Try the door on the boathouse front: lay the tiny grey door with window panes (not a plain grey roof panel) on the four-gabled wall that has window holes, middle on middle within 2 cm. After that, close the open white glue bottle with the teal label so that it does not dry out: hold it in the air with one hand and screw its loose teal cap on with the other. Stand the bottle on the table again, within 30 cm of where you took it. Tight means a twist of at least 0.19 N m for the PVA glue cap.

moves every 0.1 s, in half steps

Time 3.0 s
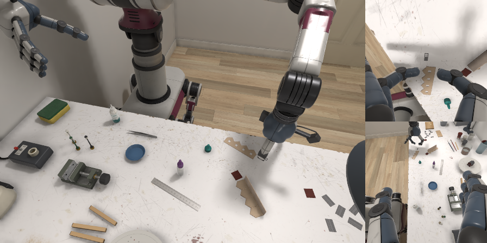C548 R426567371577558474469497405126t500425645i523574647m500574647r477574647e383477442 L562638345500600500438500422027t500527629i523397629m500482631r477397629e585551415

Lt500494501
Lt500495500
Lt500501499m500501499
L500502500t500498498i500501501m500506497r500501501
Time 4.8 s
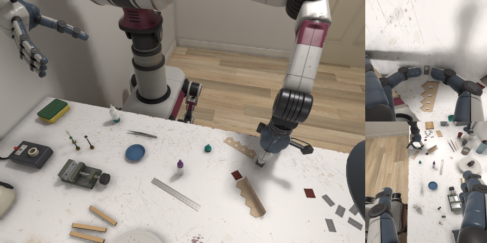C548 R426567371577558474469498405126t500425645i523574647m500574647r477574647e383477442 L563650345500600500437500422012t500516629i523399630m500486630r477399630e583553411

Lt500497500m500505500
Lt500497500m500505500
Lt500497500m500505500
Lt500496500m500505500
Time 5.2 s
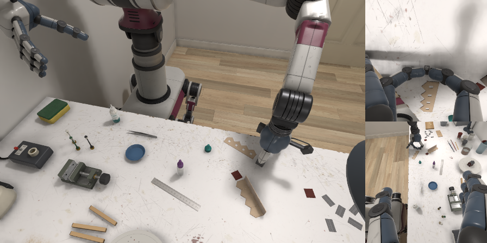C548 R426567371577558474469497405126t500425645i523574647m500574647r477574647e383477442 L563650345500600500437500422004t500513629i523399630m500491630r477399630e583553411

Lt500496500m500505500
Lt500500499i500499499m500502498r500499499
Lt500498498i500502502m500505497r500502502
Li500505504m500505496r500505504
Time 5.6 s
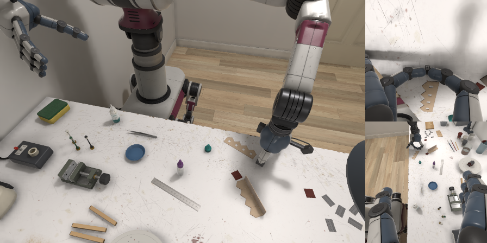C548 R426567371577558474469498405126t500425645i523574647m500574647r477574647e383477442 L563650345500600500437500422003t500513629i523399631m500492631r477399631e583553412

Lt500496498i500507505m500506497r500507505
L500502500i500507506r500506505
Lr500507505
Li500506505r500507504
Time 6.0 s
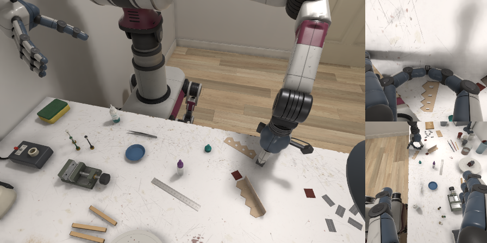C548 R426567371577558474469497405126t500425645i523574647m500574647r477574647e383477442 L563650345500600500437501422003t500513629i523402633m500492631r477406637e583553411

Lr500504503
L500496500i500507505r500504503
L499488498r500505503
L499482498r500501500
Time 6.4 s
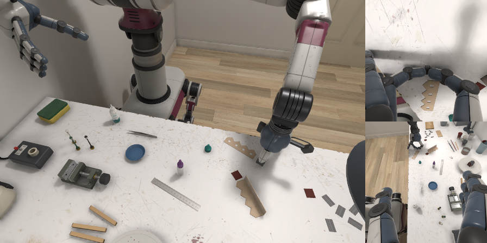C548 R426567371577558474469498405126t500425645i523574647m500574647r477574647e383477442 L563649345501600501437501422003t500513629i523406636m500492631r477411640e583553412

L494476501i500505503r500499499
L486466508502500499500i500505503r500502501
L472460516504500495500i500505503r500504502
L450470529509500492500i500505503
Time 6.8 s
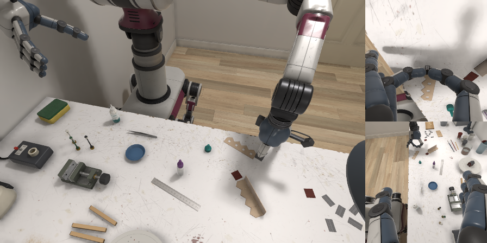C548 R426567371577558474469497405126t500425645i523574647m500574647r477574647e383477442 L560642347502600501437502422003t500513629i523412640m500492631r477413641e584552414

L434486538513500490500e492502486
L433502539513500490500i500503502r500503501
L444512535509500492500
L463520524507500496500
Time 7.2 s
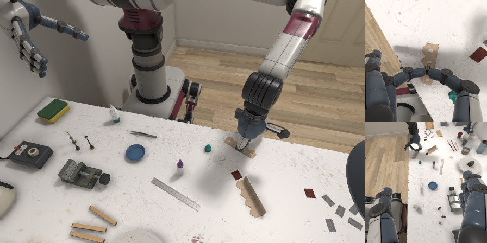C548 R426567370577558474469498405126t500425645i523574647m500574647r477574647e383477442 L547641354508599509438512423003t500513629i523416642m500492631r477417643e582552410

L482522513
L493516504
hold
hold
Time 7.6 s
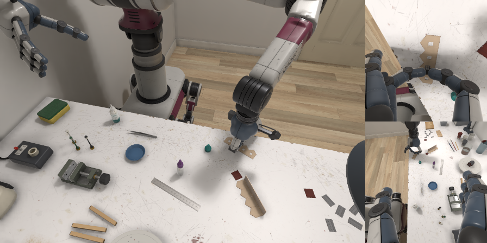C548 R426567371577558474469497405126t500425645i523574647m500574647r477574647e383477442 L545644356509599511438514423003t500513629i523416643m500492631r477418643e581552408

L500500500
L502508499
L504516500
L505518501
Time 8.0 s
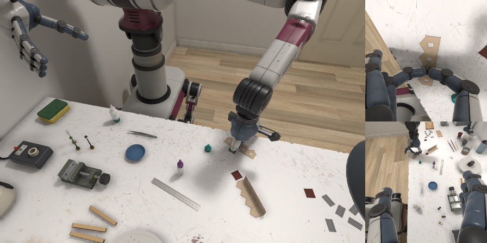C548 R426567371577558474469498405126t500425645i523574647m500574647r477574647e383477442 L545646356508599511438514423003t500513629i523416643m500492631r477418643e581553408

L505516501
L502512499
L499508498
L500504500
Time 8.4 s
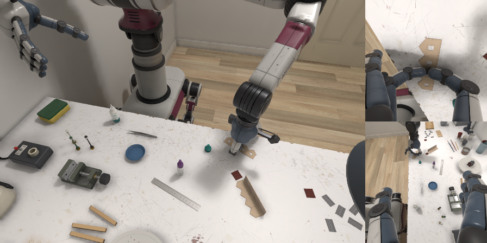C548 R426567371577558474469497405126t500425645i523574647m500574647r477574647e383477442 L545649356509599511438514423003t500513629i523416643m500492631r477418643e580553407

hold
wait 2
Lt500498499m500503498
L500498500t500499500m500501500
Lt500502500m500498500
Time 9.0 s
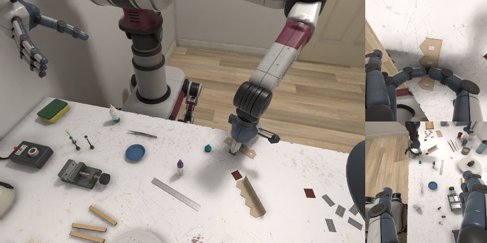C548 R426567371577558474469497405126t500425645i523574647m500574647r477574647e383477442 L546649356509599511438514423003t500513629i523416643m500492631r477418643e580553408

Lt500503500m500497500
Lt500505500m500495500
Lt500503500i500491494m500494500r500490495
Li500488492r500485491
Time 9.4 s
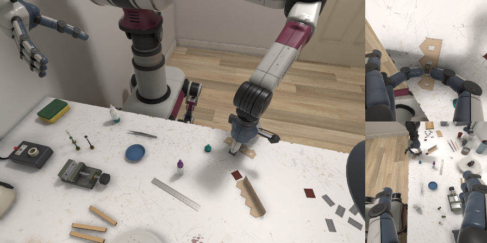C548 R426567371577558474469497405126t500425645i523574647m500574647r477574647e383477442 L546649356509599511438514423012t500516629i523413641m500487631r477413641e580553408

Li500488492r500484490
Li500489491r500489492
Li500492493r500493494
Li500494495
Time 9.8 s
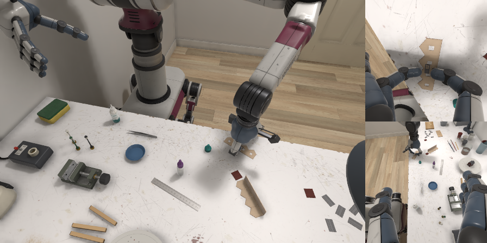C548 R426567371577558474469497405126t500425645i523574647m500574647r477574647e383477442 L546649356509599511438514423014t500517629i523400631m500485631r477400631e580553408

Lr500498498
hold
Lr500497498
L500498500r500496496
Lr500497497
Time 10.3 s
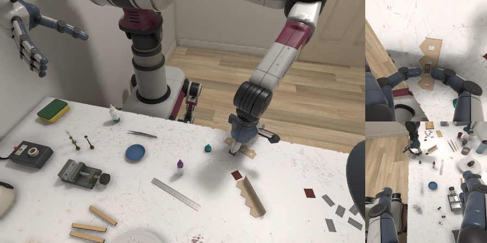C548 R426567371577558474469498405126t500425645i523574647m500574647r477574647e383477442 L546649356509599511438514423014t500517629i523398629m500485631r477399631e580553408

L500492500
L500482500
L500466500
L500450500
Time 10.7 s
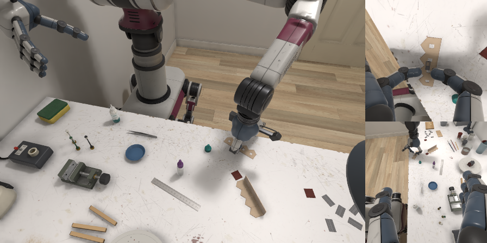C548 R426567371577558474469498405126t500425645i523574647m500574647r477574647e383477442 L546645356508599510438513423014t500517629i523398629m500485631r477397629e581552409

L500446500
L500456500
L500472500
L500486500
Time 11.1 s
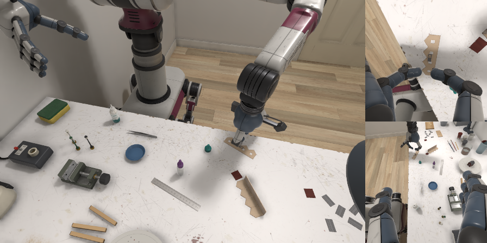C548 R426567371577558474469498405126t500425645i523574647m500574647r477574647e383477442 L546635356508599510438513423014t500517629i523398629m500485631r477397629e583550411

hold
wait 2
Lt500502502i500501501m500498502
Lt500514512i500508506m500486511
Lt500533518i500518513m500464518
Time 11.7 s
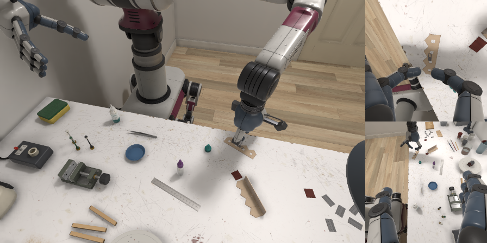C548 R426567371577558474469497405126t500425645i523574647m500574647r477574647e383477442 L546635356508599511438514423020t500519632i523399631m500482634r477397629e583550412

Lt500548515i500524515m500451514
Lt500545507i500521512m500456505
Lt500533499
Lm500487497
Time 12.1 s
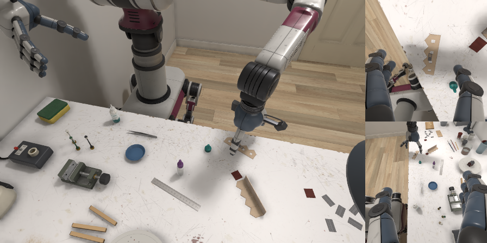C548 R426567371577558474469497405126t500425645i523574647m500574647r477574647e383477442 L546635356508599511438514423119t500568648i523423646m500431648r477397629e583550412

hold
Lm500498499
Ri500502499r500502499 Lt500502499i500501500
Ri500510496r500510496
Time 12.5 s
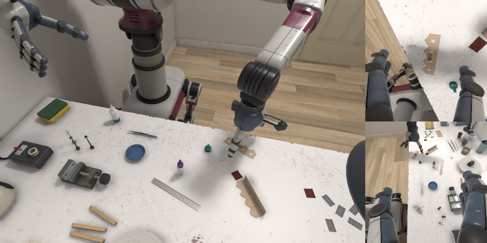C548 R426567371577558474469497405126t500425645i523574647m500574647r477574647e383477442 L546635356508599511438514423126t500575645i523426647m500426646r477397629e583550412

Ri500517491r500517491
Ri500516491r500516491
Ri500516490r500516490
Ri500515489r500515489
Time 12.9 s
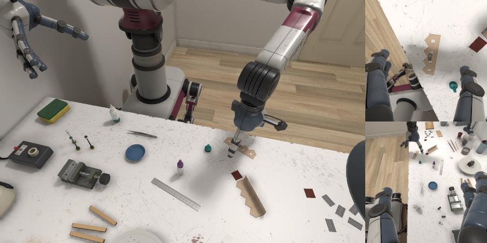C548 R426567371577558474469497405126t500425645i523592637m500574647r477592637e383477442 L546635356508599511438514423126t500575645i523426647m500426646r477397629e583550412

hold
hold
hold
Rt500509500m500492500 L495498499t500492500i500508500m500509500
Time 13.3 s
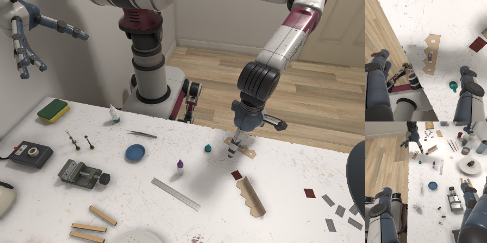C548 R426567371577558474469497405126t500424645i523602629m500574647r477602629e383477442 L546635356508599511438514423126t500575645i523426647m500426646r477397629e583550412

Rt500512500m500488500 L488496500t500488500i500512500m500513500
Rt500511500m500489500 L486496499498498501500t500489500m500512500
Rt500509499m500490499 L486496499t500491499i500510499m500511499
Rt500508499m500489499 L481494499497498502500t500492500i500510500m500512500
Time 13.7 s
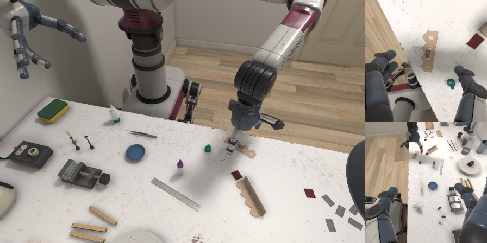C548 R426567371577558474469497405106t500437645i523602629m500560647r477602629e383477442 L543634356508599510438513422105t500563645i523439647m500441647r477397629e582550411

Rt500507500m500489500 L477494500t500493500i500511500m500512500
Rt500506500m500488500 L471492498497500502500t500493500i500511500m500513501
Rt500507500m500487500 L468492498496498505500t500493499i500511499m500512500
Rt500508500m500488500 L467494499496498505500t500493500i500511500m500512500
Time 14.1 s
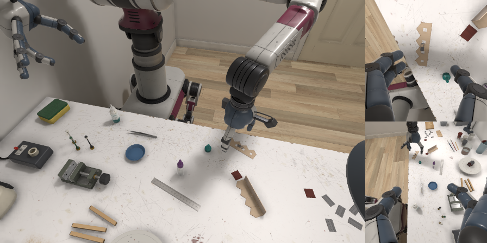C548 R426567371577558474469498405085t500444645i523602629m500546647r477602629e383477442 L537633355506600507439510421082t500556645i523452647m500456647r477397629e581550409

Rt500509500m500489500 L465496500496498505500t500492500i500512500m500512500
Rt500509500m500495500 L462498499495498503500t500491500i500512500m500512500
Rt500509500m500495500 L460500498495498503500t500490500i500512500m500511500
Rt500509500 L460502498t500490500i500511500m500505500
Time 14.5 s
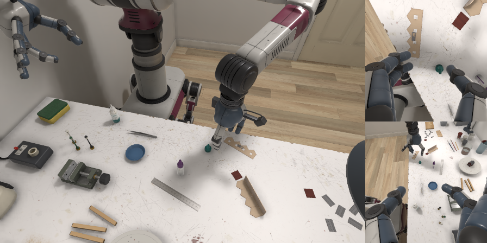C548 R426567371577558474469498405066t500453645i523602629m500537647r477602629e383477442 L529632355504600504440505420060t500547645i523466647m500469647r477397629e580549407

Rt500509500m500498500 L462504499498500504500t500490500i500505500m500505500e489506485
Rt500499500m500498500 L464506498496498505500t500489500i500505500
Rt500503500i500498502m500491499r500498502 L468508498t500488500m500502500
Rt500503500i500501500m500499500r500501500 L471508498497498502500t500499500i500501500m500501500
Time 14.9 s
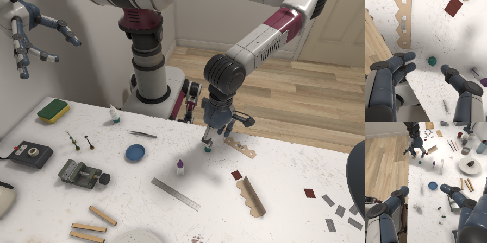C548 R426567371577558474469497405058t500458645i523602629m500533647r477602629e383477442 L522633354502600502441502420044t500536645i523473647m500474647r477397629e577550403

Rm500502500 L474508499t500496499i500504499m500504499r500502502
Rt500504499 L479508500t500496499i500501500m500500499r500500501
L484506500499500503500t500496499i500501500m500501500
Rm500501500 L486504499t500494499i500503500m500503500r500503502
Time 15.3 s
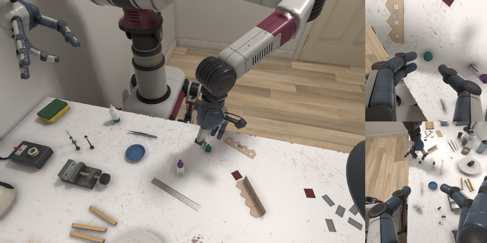C548 R426567371577558474469498405055t500462645i523602630m500535646r477602630e383477442 L517635354501600501441501419039t500532645i523475646m500475646r477397629e575550401

Rt500501500 L487502498498498501500t500492498i500506499m500506499r500506505
L493502500t500499500i500499500m500499500r500498498
Lt500500501r500496496
Lt500501501m500495501r500497497
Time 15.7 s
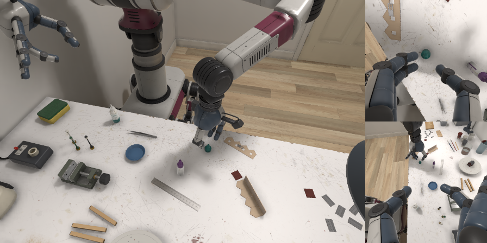C548 R426567371577558474469497405054t500463645i523601630m500535646r477601630e383477442 L516635354500600500442500419033t500528644i523476646m500476646r477402633e574550400

Lr500497498
Lr500495495
R501502502
R506510506501498495500 Lr500494494
R513526511505496488500e494518474 Lr500495496
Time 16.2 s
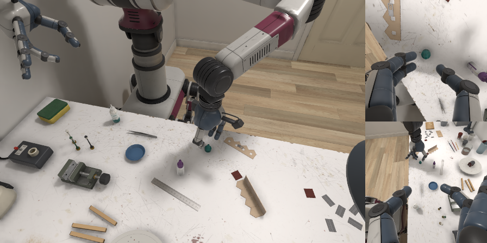C548 R426568371578557474470498405054t500463645i523601630m500535646r477601630e382477441 L516635354500600500442500419036t500528645i523474646m500474647r477402633e574550400

R522544517507494480500e495530456 Lr500498498
R529558527506496471500e494544441 Lr500497498
R534568531504498463500e488558431 Lr500496496
R531574533502504460500e485576423 Lr500496496
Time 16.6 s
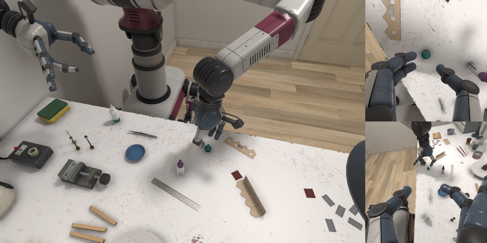C548 R432579376588542479473508404054t500463645i523601630m500535646r477601630e381486430 L516635354500600500442500419036t500528645i523474646m500474647r477400632e574550400

R527580531499512459500e483592420
R520586530496522461500e486602420
R508590530493532467500e489614425
R495596531492540479500e488624435
